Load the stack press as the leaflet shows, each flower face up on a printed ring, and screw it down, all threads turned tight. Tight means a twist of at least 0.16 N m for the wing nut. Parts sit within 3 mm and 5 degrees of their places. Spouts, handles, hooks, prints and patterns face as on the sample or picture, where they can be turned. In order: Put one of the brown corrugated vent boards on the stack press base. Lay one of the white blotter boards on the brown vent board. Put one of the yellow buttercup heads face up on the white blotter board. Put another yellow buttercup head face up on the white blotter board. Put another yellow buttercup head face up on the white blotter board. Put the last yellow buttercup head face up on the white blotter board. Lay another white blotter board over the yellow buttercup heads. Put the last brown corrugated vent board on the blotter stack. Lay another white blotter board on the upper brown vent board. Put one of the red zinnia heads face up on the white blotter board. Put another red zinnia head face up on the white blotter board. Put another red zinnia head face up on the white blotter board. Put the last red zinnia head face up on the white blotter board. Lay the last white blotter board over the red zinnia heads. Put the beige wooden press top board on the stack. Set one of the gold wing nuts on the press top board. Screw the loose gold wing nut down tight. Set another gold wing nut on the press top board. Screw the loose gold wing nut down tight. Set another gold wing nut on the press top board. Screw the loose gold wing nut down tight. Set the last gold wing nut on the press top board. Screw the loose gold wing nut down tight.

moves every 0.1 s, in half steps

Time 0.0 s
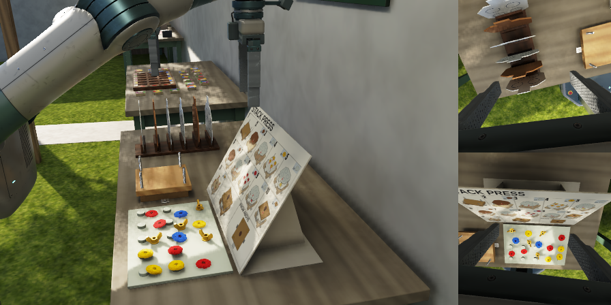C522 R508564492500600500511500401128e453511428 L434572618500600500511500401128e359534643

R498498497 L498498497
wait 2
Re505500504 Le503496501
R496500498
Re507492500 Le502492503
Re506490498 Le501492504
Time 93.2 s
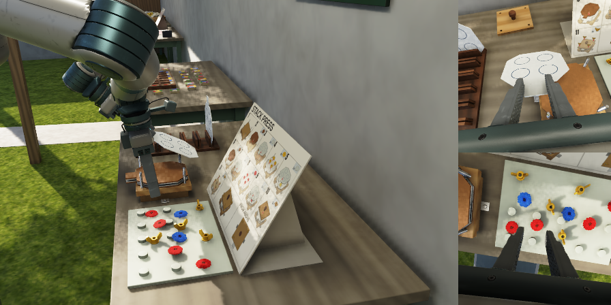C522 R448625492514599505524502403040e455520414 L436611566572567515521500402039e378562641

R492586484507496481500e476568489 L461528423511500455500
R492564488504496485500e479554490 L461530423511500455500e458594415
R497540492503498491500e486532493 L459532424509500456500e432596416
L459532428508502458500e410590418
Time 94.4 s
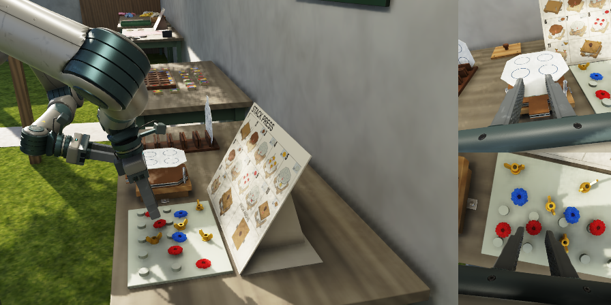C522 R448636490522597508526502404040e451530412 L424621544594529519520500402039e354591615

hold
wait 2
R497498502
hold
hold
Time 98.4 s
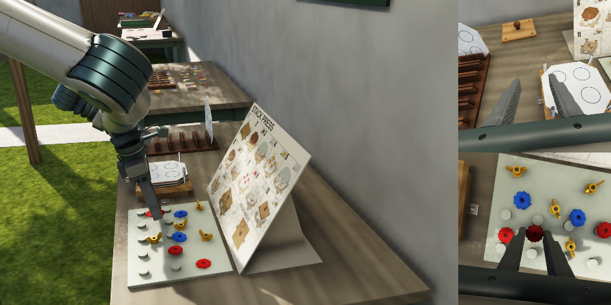C522 R449639493523597508524503403033e452532416 L433615569581557517520500402052e360570642

R497438586496500508500 L562470603493500536500
R498446602495500511500 L561472606493500536500
R501452610495500511500 L561470606492500539500
R499460611496500512500e526480608 L560470604491498537500
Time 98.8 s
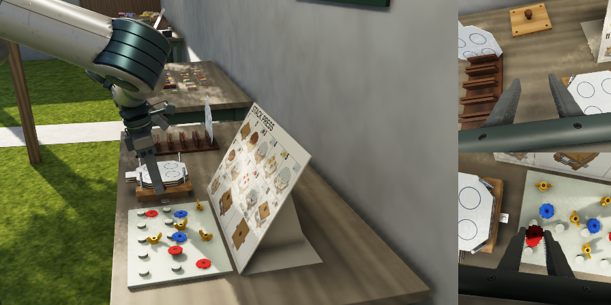C522 R449628510517598506523501403033e457528431 L446610590565575514520501402052e364551656

R499466614498500511500e521482614 L560468601491498537500
R500474615498500511500 L560468601491500537500
R499484618496500512500 L560466601491500537500
R499490618496500512500 L560466601491500537500
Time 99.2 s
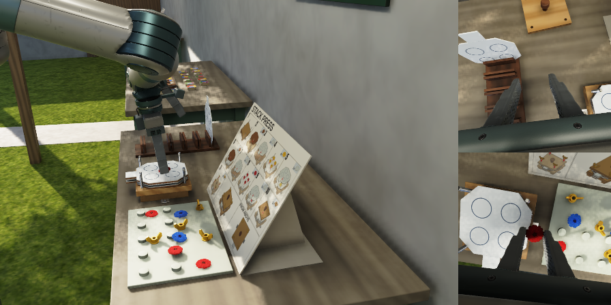C522 R449624528511599504523501403033e460526451 L455606606549587511521501402052e368535663

R500496615496500512500e490506615 L559466600491500537500
R501498613498500511500e485508611 L559466600491500537500
R501498598498500511500e482508599 L559464595491500537500
R498498573e484508573 L558464594493500536500
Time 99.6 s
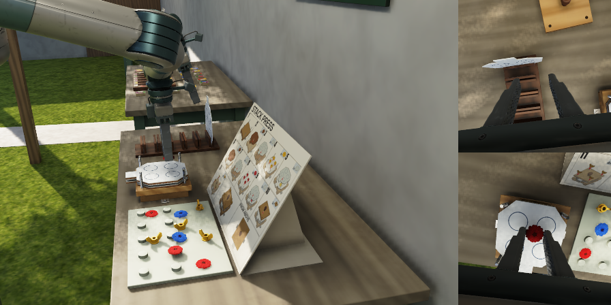C522 R450623551502600500523500403033e458527471 L468599627525597505521500402052e376526663

R498498544501500504500 L549468580494500531500
L536474560497500524500
L520482537498500516500
L508490516
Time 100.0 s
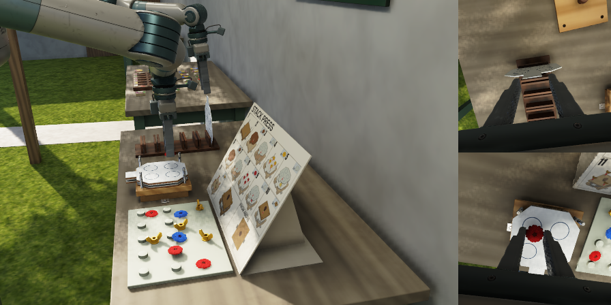C522 R450623557500600500523500403033e457527476 L475595639509600501520499402052e386522659

hold
hold
hold
hold
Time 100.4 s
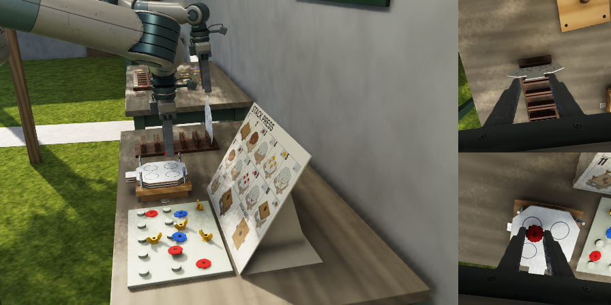C522 R450623557500600500523500403033e457528476 L476595640508600502520500402052e387522658

hold
hold
R501498494 L499498496
hold
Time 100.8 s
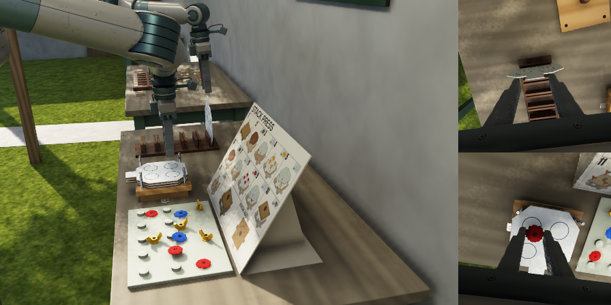C522 R450623556500600500523500403033e457528476 L476595640508600502520500402052e387522658

L499496496
hold
L498496497
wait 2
R499504498
R498512501
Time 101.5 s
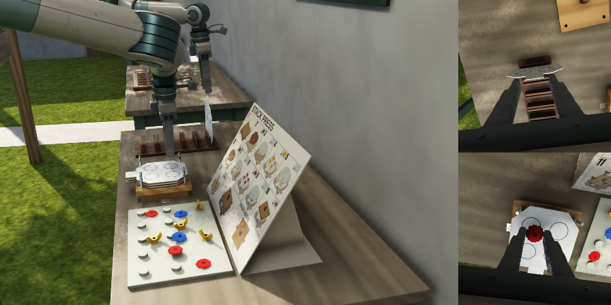C522 R450624556500600500523500403033e457528476 L476595640508600502520500402052e387522658

R496528505
R496538508
R496542505
R498538501
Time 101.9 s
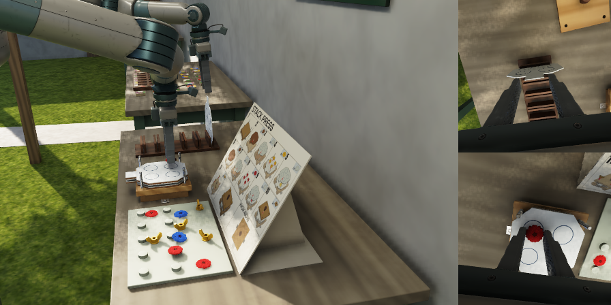C522 R450629557500600500523500403033e455532478 L476595640508600502520500402052e387522658

R497528499
R499516498
hold
R498502497500500500510
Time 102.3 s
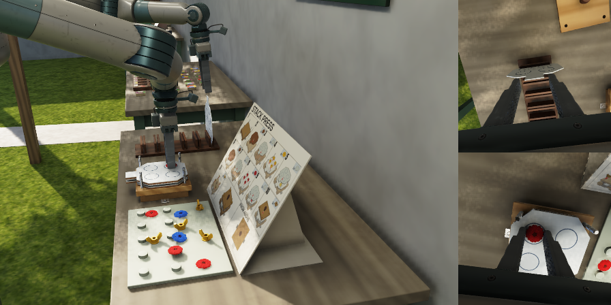C522 R450634558500600500523500403033e454534478 L476595640508600502520500402052e387522658

R498500497500500500507
hold
hold
R499496498
R499488498
